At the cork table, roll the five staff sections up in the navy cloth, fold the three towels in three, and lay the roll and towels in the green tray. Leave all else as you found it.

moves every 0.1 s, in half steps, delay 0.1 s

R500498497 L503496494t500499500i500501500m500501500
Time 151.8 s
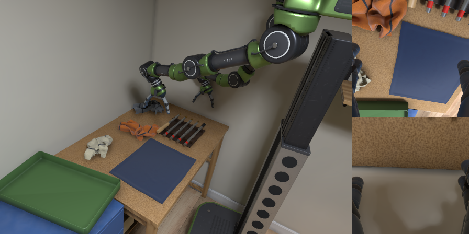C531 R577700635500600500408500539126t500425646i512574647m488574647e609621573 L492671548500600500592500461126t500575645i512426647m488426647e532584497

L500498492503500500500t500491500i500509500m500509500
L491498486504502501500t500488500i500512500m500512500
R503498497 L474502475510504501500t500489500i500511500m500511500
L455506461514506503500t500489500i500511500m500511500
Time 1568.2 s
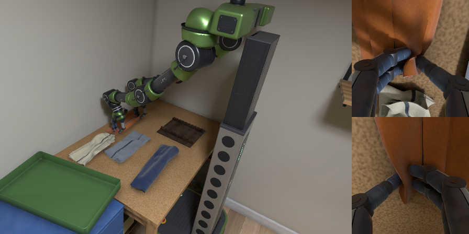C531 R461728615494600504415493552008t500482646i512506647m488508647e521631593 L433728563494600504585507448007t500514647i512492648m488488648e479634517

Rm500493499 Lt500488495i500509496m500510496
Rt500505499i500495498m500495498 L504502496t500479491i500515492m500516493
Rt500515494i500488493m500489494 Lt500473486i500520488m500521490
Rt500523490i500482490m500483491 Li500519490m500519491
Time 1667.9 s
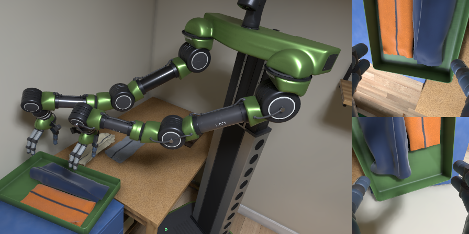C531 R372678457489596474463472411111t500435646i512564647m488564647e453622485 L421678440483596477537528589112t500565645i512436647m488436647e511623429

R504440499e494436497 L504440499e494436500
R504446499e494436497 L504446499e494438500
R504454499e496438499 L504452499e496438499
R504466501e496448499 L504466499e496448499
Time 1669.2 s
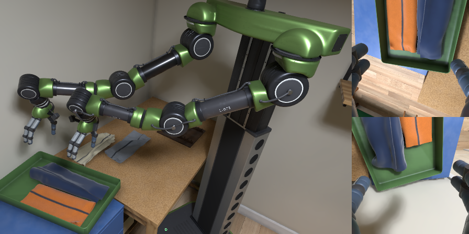C531 R372666457488596474463471411110t500436646i512563647m488563647e454611486 L421667440483596477537528589110t500564646i512437647m488437647e511611429

R564514481483500534500t500511500i500490500m500490500 L551514457493510504500t500488500i500511500m500511500
R580520473482506530500t500511500i500489500m500489500 L566520445492512506500t500488500i500511500m500511500
R593522468480512526500t500511500i500489500m500489500 L575524436490514507500t500488500i500511500m500511500
R599524466479514518500t500511500i500489500m500489500 L579528432489514511500t500488500i500511500m500511500
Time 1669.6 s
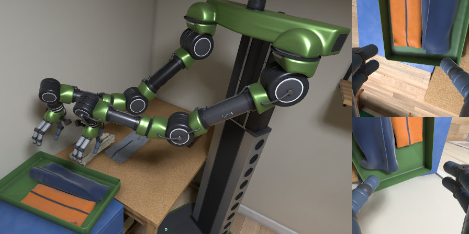C531 R380669454470589466470457414082t500450646i512550647m488550647e470631489 L428669434479595475541532586080t500549646i512451647m488451647e518622427

R599526466479516513500t500511500i500489500m500489500 L580528430489512517500t500488500i500512500m500512500
R596528466482518507500t500511500i500488500m500488500 L582528429489512520500t500495500i500511500m500511500
R596528466482518504500t500503499i500498499m500498499 L583526430487512521500t500495500i500505500m500505500
R597526464483518500500t500509498i500493499m500493499 L583526430487514518500t500499500i500501500m500501500
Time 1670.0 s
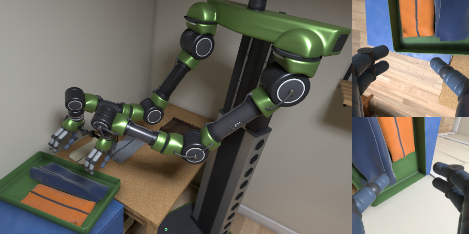C531 R396674448459581459467445423055t500464646i512536647m488536647e488645493 L441674422469591471544541580053t500535646i512465647m488465647e534638423

R597526464482518499500t500502500i500498500m500498500 L580528430486514514500t500494499i500503499m500503499
R597526464483518497500t500507499i500493499m500494499 L580528430486514511500t500498500i500502500m500503500
R596528466484518496500t500499501i500499500m500499500 L580528430483516509500t500494499i500505499m500505499
R596526466489518494500 L580528430483516506500t500501500i500501500m500501500
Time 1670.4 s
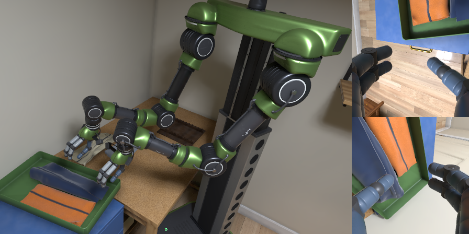C531 R413678442454577456459437434045t500469645i512531646m488531646e502651497 L454678410457585468546551573046t500531645i512468646m488468647e552648420

R595526464490518493500 L579526432483516503500
R595526464490518493500 L577528430484516501500
R595526464491518492500 L579528429486516500500
R595526464494518492500 L579528429486518497500
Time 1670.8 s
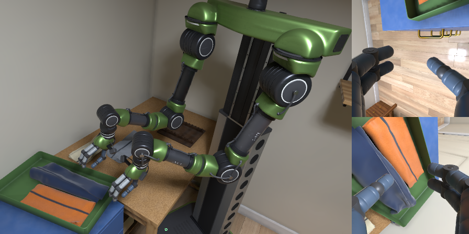C531 R428683436451576456450435443045t500468646i512531646m488531646e513654500 L467683398452580465551559563045t500532645i512470646m488470646e567654418

R595526464497518492500 L579526432487518496500
R595526464500518492500 L579526432487516493500
R595526464501516493500 L576526432490516493500
R588524468500516497500 L570524437490514496500
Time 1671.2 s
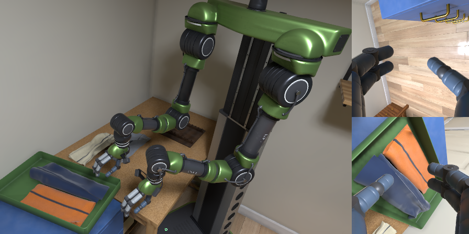C531 R445688429450577460441436450045t500468646i512531646m488531646e520656503 L480688385449578464559562552045t500532645i512470646m488470646e579656418

R578520473497514500500 L563520445492512500500
R559516480496510501500 L549516459493510501500
R541510487496506501500 L535510473
R521506493 L517504486
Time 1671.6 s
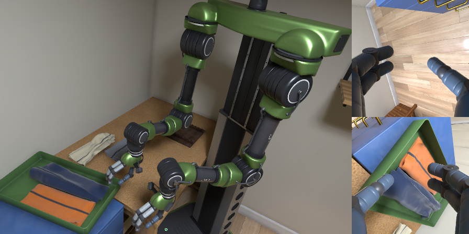C531 R459692424447577465436436457045t500468646i512531646m488531646e525657506 L492692375447577465564564544045t500532645i512470646m488470646e588657420

L507502496497500500500
hold
hold
hold
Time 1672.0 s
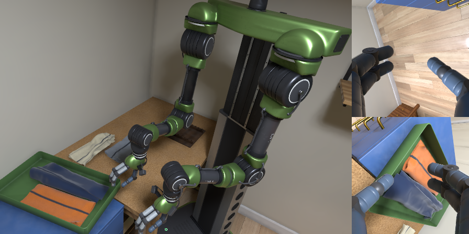C531 R460693423447577464436436458045t500468646i512531646m488531646e525657506 L493693373447577464564564542045t500532645i512470646m488470646e589657420

hold
hold
R500498503 L500500503
hold
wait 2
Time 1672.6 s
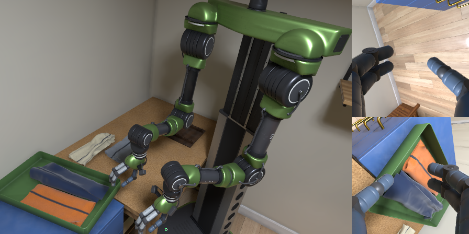C531 R460693423447577464436436458045t500468646i512531646m488531646e525657506 L493693374447577464564564542045t500532645i512470646m488470646e589657420

hold
R501500501 B500500498
B499501492
B499501484
B498502475
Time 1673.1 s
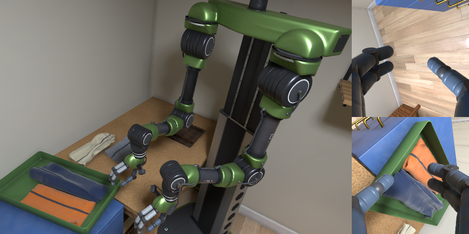C531 R460693425446577465436436459045t500468646i512531646m488531646e526657507 L492693375446577465564564541045t500532645i512470646m488470646e589657420

B498503466
L500498503 B497504458
R501498501 B496504450
B495505443
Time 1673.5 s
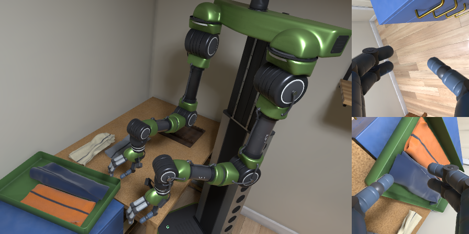C531 R456693437443577471431436466045t500468646i512531646m488531646e530657511 L483693384443577471568564534045t500532645i512470646m488470646e584657419

B495506437
B495507432
B495507427
B495507422
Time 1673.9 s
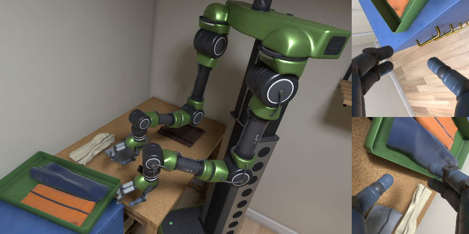C531 R454693460438577482426436479045t500468646i512531646m488531646e540657518 L470693403438577482574564521045t500532645i512470646m488470646e576657418

B495507419
B494507418
B494507417
B494508416
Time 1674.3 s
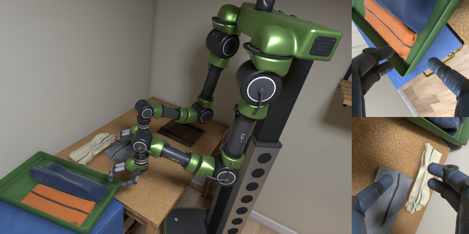C531 R456693489436577498423436498045t500468646i512531646m488531646e554657524 L458693430436577498577564502045t500532645i512470646m488470646e566657418

B494508417
B494507419
B494507421
B495507425
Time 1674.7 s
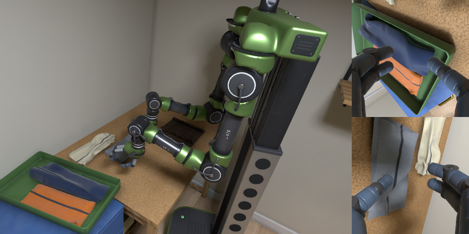C531 R468693520438577515426436518045t500468646i512531646m488531646e573657527 L454693462437577515574564482045t500532645i512470646m488470646e553657423

B495507430
B495506435
B496505440
B497504447
